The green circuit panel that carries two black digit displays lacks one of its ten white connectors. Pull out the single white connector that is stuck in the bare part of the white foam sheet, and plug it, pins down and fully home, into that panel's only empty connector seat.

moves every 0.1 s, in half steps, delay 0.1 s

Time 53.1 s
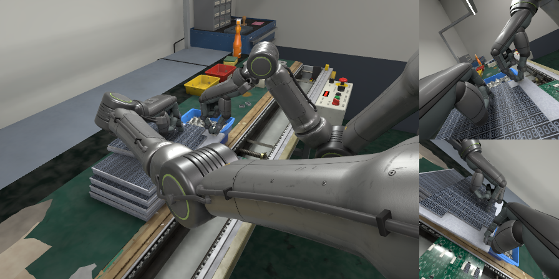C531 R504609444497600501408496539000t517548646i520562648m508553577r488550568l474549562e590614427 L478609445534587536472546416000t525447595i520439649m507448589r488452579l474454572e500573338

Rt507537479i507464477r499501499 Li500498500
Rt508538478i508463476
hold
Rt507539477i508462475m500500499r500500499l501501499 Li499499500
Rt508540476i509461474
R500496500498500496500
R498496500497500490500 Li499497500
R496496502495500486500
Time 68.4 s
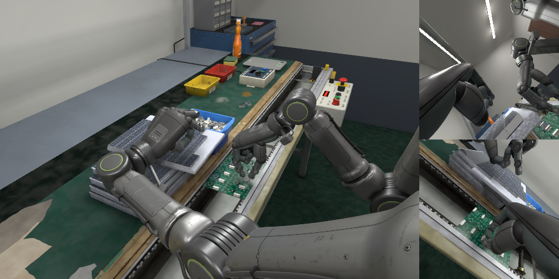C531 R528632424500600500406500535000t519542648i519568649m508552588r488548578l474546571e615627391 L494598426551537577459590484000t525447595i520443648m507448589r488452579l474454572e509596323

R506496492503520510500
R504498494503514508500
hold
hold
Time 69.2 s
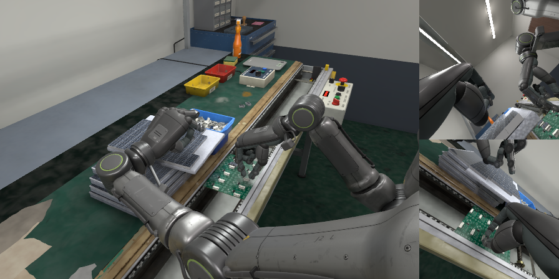C531 R528632424495600503411494545000t518544648i519568649m508552588r488548578l474546571e617628381 L494598426551537577459590484000t525447595i520443648m507448589r488452579l474454572e509596323

R496502500
R496504500
R498506498
R500508498
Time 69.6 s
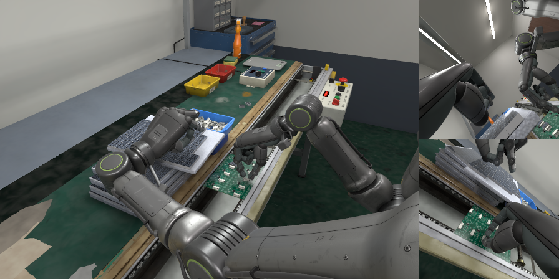C531 R528633424497600502412496547000t518544648i519568649m508552588r488548578l474546571e615628380 L494598426551537577459590484000t525447595i520443648m507448589r488452579l474454572e509596323

R502508498
R502510498
R502512498
R500516498
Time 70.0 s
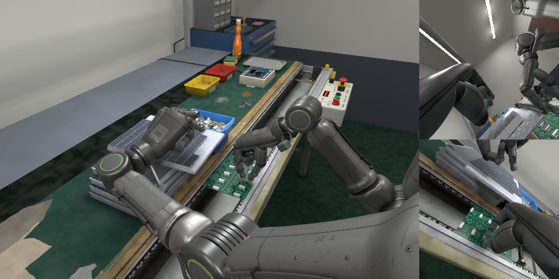C531 R528634423497600502412496547000t518544648i519568649m508552588r488548578l474546571e616628380 L494598425551537577459590484000t525447595i520443648m507448589r488452579l474454572e509596323

R500520500t500499500
R500524500
R502526500
R502528500
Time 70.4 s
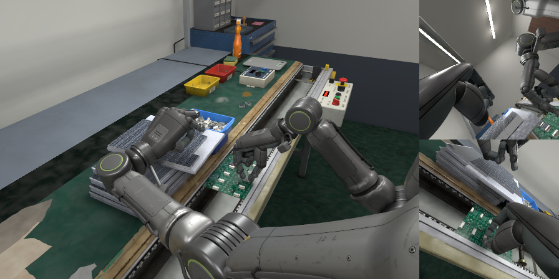C531 R528634423496600502412496547000t517543648i519567649m508552588r488548578l474546571e616627379 L494598425551537578459590484000t525447595i520443648m507448589r488452579l474454572e509595323

Ri500501500
Rt501501500
Ri500499500
Rt501507498i501493498m500500499r500500499l501500499
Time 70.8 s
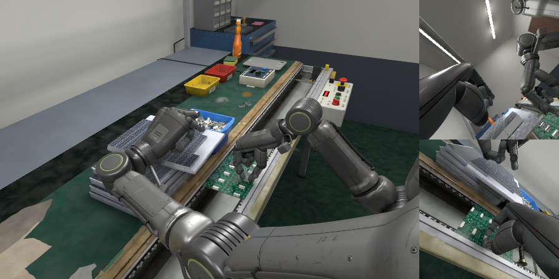C531 R528635423496600502412496547000t517543648i519568649m508552588r488548578l474546571e616628379 L494598425551537578459590484000t525447595i520443648m507448589r488452579l474454572e509595323

Rm500500497r500501497l501500498
Rm500500496l501501497
R502524500r500501497
R502516500m500500498
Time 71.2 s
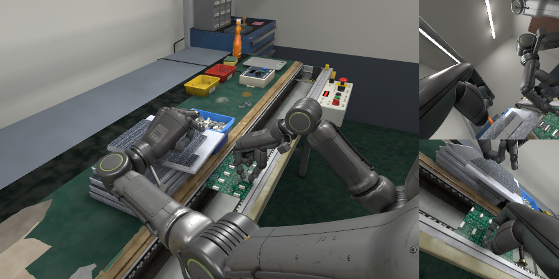C531 R528635423496600502412496547000t517543647i519566649m508552585r488548576l475547568e616628379 L494598425551537578459590484000t525447595i520443648m507448589r488452579l474454572e509595323

R502508500l500500499
R502500500
R502494498r500500499
R502488498500504500500t501508498i501494498m500500499
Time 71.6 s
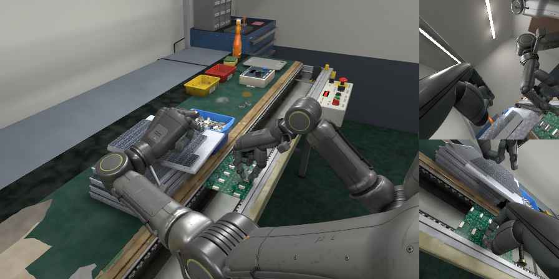C531 R528634424497600502412496547000t517543647i519565648m508552584r488549574l475547567e616628380 L494598425551537577459590484000t525447595i520443648m507448589r488452579l474454572e509595323

R502484498502508502500
R502484498504518506500t501506498i501494498m500500498r500501498l500500499
R504488496505524508500t501506498i501494498m500500497r500501497l500501498
R504492496505522508500t500496502i499505502m500500503r500500502l500500502
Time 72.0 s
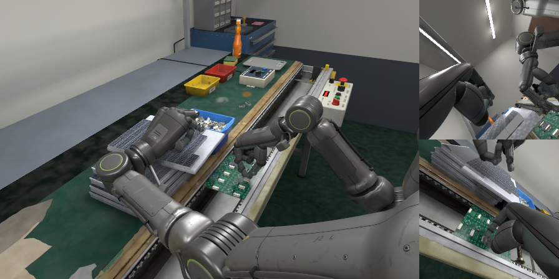C531 R528633424495600503415495552000t518548646i520562647m508552582r488549573l474547566e615628378 L494598426551537577459590484000t525447595i520443648m507448589r488452579l474454572e509596323

Rm500500503r500500504l500500503
hold
Rm500500503r500500502l500500502
Rr500500502
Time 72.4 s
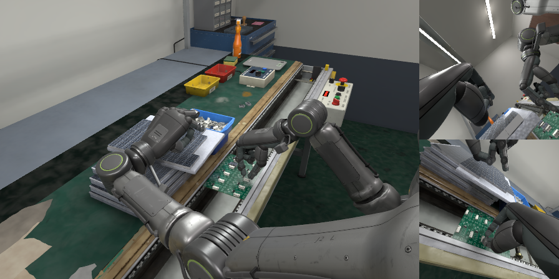C531 R528632424493600505419491558000t518544648i519567649m508552585r488549576l474548569e614627370 L494598425551537577459590484000t525447595i520443648m507448589r488452579l474454572e509596323

Rr500499502
Rm500500502l501499501
hold
Rt500503500i500497500
R500500496t500506500i501495500
Ri501494500
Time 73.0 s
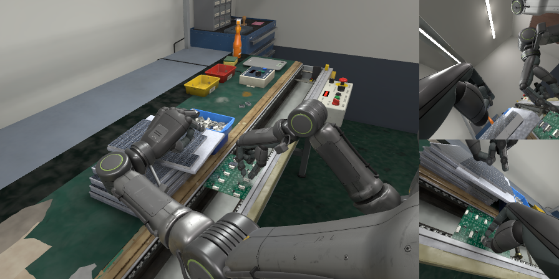C531 R528632424493600505419491558000t518545648i519566650m508552588r488548578l475547571e614627370 L494598426551537577459590484000t525447595i520443648m507448589r488452579l474454572e509596323

R500502496t500507498i501492498m500500499
R502504496t502524490i504475489m500500497r500500497l500500498
R502506498t503525490i505475489m500500496r500500496l501500497
R502508498t502517494i503483494m500500496l501501497
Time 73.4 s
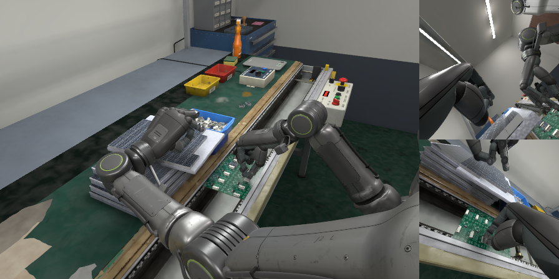C531 R528632424493600505419491558000t518549648i520561649m508552587r488548578l475547570e614627369 L494598425551537577459590484000t525447595i520443648m507448589r488452579l474454572e509596323

R500508498t501508497i501493497m500500496r500500497l501501497
R500510498t501502499i501497499m500500496r500500497l501501497
R500510498t500501499i499501500m500500496r500500497l500500497
R502514498t500501499i499502500m500500501r499501500l499500500
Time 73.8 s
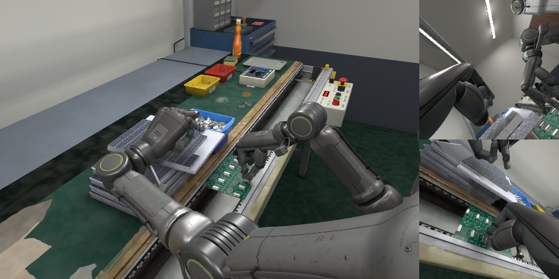C531 R528634424492600505419491558000t518548648i521560649m508552582r489548573l475548566e615627369 L494598425551537577459590484000t525447595i520443648m507448589r488452579l474454572e509596323

R502520498t500505498i500498499m500500504r499500503l500499503
R502524498t501509497i501493497
R502528498t502512497i502491497m500500501r500500501
R502532500t502510497i501492497
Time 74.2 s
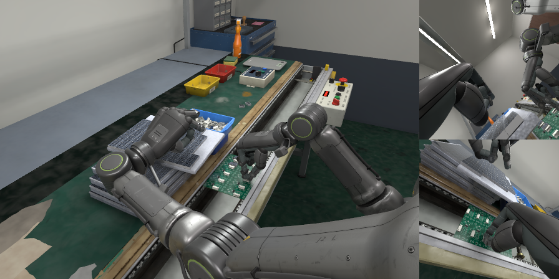C531 R528634423492600506419490558000t516549647i521560649m508552584r488548575l475547568e615626368 L494598425551537578459590484000t525447595i520443648m507448589r488452579l474454572e509595323

R502534500l500501499
R502538500t503517495i502484494m500500499r500501499
Rt503518495i502483493 L500500502
Rt503519494i501482492m500500499r500500499l501500499
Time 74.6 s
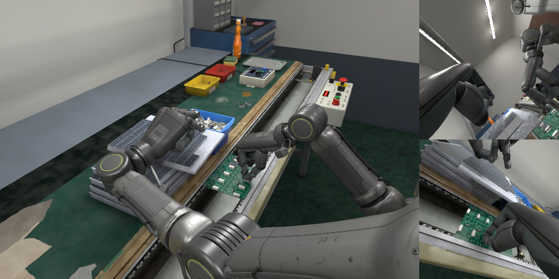C531 R528634423492599506419490558000t516550647i522561649m508552583r488548574l474547567e615626368 L494598425551537578459590484000t525447595i520443648m507448589r488452579l474454572e509595323

Rt504519493i500479491m500500499r500500499
Rt505520493i503477490
Rt505521493i503475490m500500499r500501499l500500499
Rt505522492i503474489
